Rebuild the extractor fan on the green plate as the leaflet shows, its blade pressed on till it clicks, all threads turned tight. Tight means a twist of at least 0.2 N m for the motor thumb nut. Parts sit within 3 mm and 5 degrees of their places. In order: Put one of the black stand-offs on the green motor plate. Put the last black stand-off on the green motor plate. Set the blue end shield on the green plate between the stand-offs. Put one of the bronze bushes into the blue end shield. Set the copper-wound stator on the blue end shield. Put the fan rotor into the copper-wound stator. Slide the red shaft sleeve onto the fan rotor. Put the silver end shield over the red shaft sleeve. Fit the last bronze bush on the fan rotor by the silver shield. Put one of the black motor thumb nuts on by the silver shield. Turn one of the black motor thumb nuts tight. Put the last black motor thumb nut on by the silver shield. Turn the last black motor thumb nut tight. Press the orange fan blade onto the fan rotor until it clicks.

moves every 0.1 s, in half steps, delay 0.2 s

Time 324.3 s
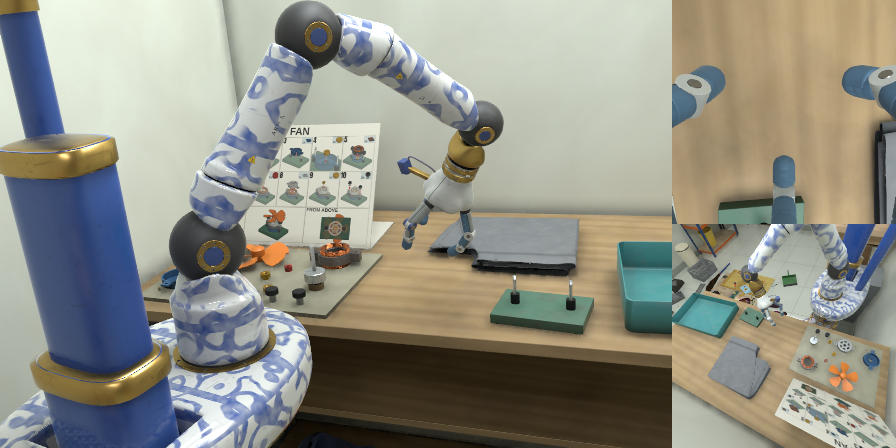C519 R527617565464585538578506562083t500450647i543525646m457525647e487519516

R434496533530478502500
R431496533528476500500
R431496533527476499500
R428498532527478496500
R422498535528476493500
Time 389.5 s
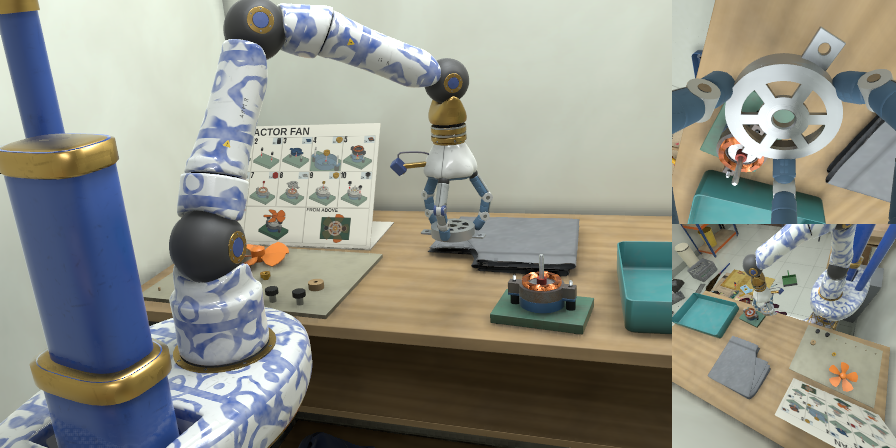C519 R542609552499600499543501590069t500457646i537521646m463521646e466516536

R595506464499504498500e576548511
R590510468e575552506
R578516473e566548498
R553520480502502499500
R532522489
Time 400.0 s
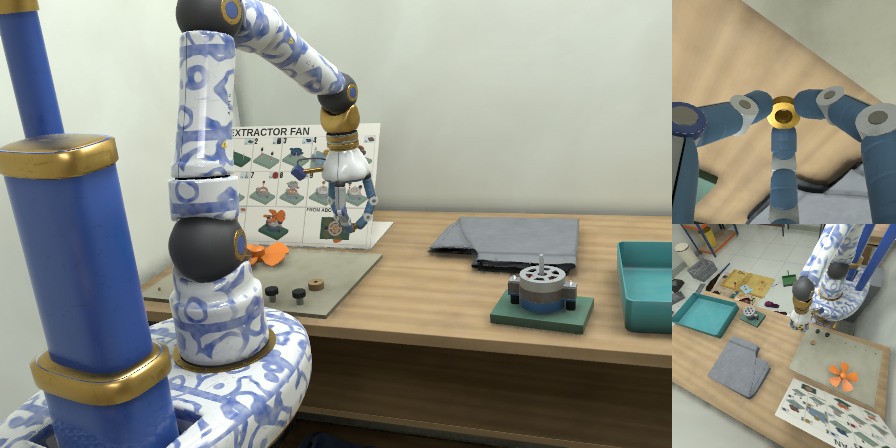C519 R496612580500600500533500594016t500483646i514508646m487508646e452509525

R590486452500506500500
R593486450499506498500
R590488452499504498500
R593490453499504498500e542520523
R593492453499506498500
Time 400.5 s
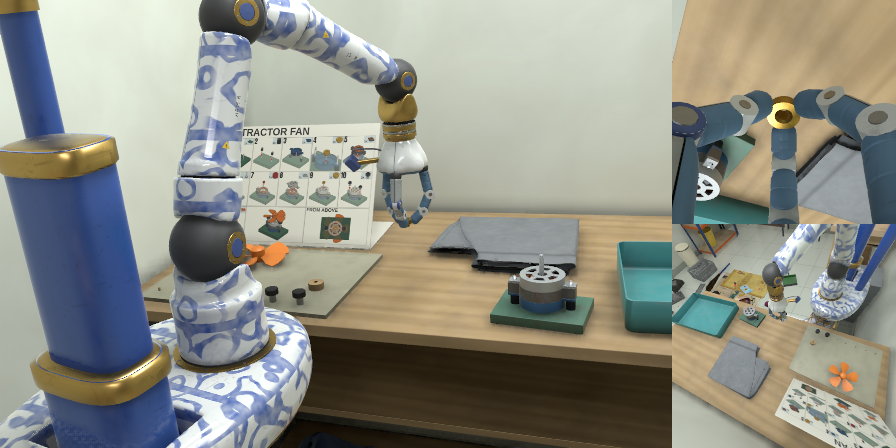C519 R522608567500600500538500593016t500483646i514508646m487508646e460511526

R592494451499506498500
R593496450500504500500
R595500452500504500500
R595504452500506497500
R589508454500506497500
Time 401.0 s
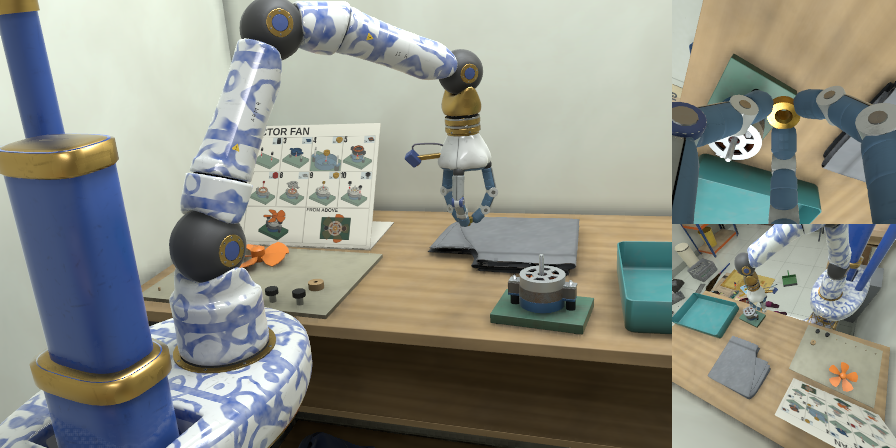C519 R548606553499600500541501591016t500483646i514508646m487508646e475518531

R581514457
R564520468499502498500
R540526480499504498500
R520522489
R507510497
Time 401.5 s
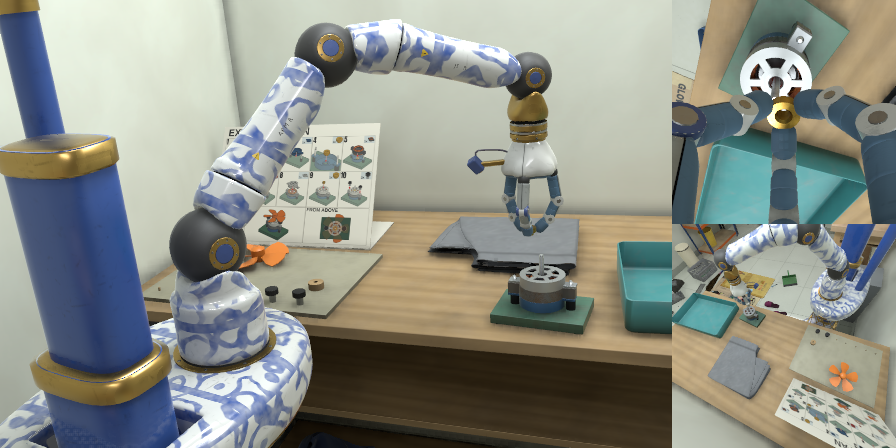C519 R572609542499600499545501589016t500483646i514508646m487508646e493529531

R502500499
hold
Ri488494494m511492493
R498508501
R501522502
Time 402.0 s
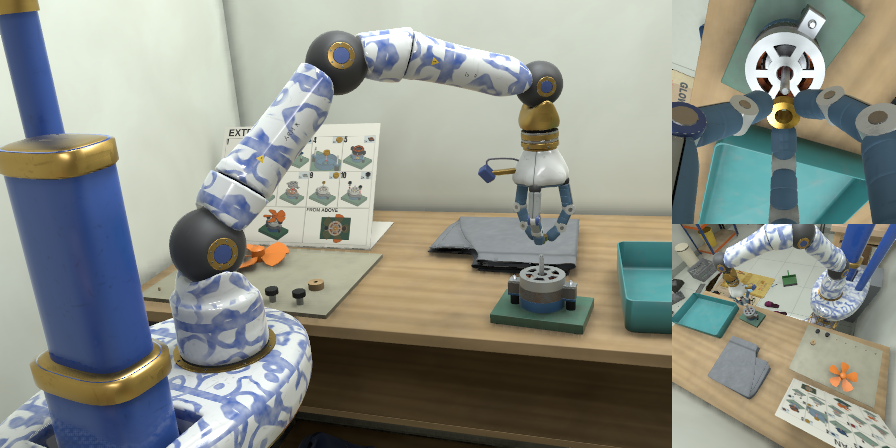C519 R575612540500600499546501589016t500483646i514508646m487508646e496532531

R501526502
R500520500
R499516498
R500518500
R500526500
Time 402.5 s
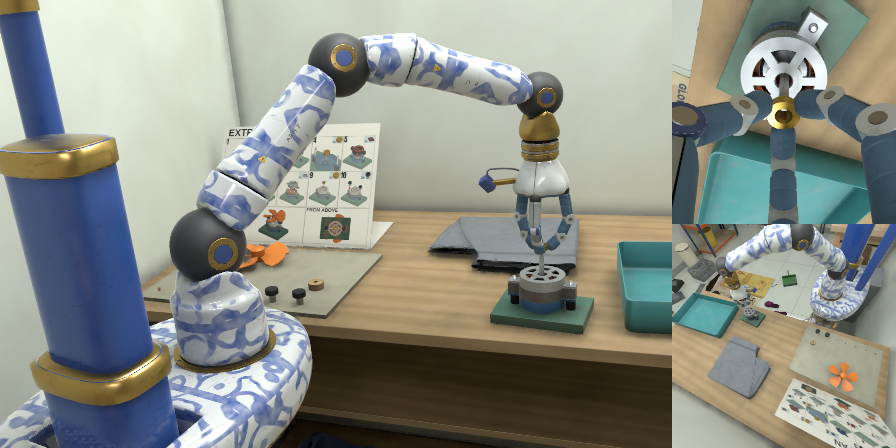C519 R575617540500600499546501589016t500483646i514508646m487507646e496533531

R500534500
R502532499502500499500
R500524500
R500514500
R500506500
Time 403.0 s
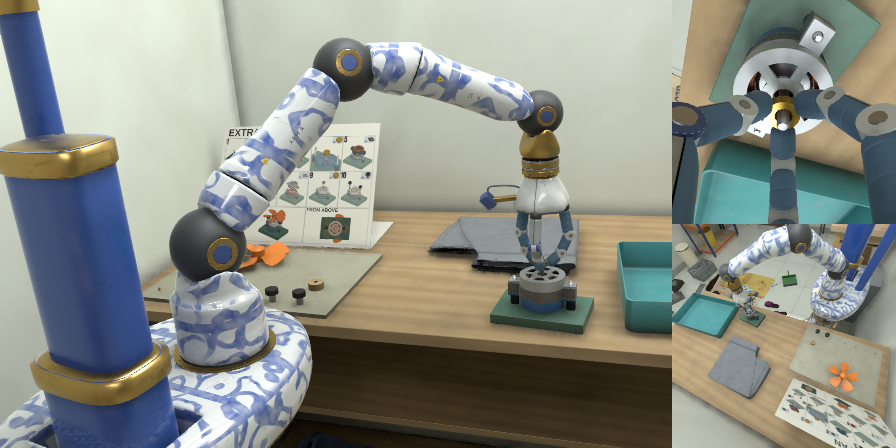C519 R575625540500600499546501589016t500483646i514508646m487507646e498535532

hold
hold
Rt500507497i491495496m509495496
Rt500502499i497498499m503498499
Rt500499500i501500500m499500500
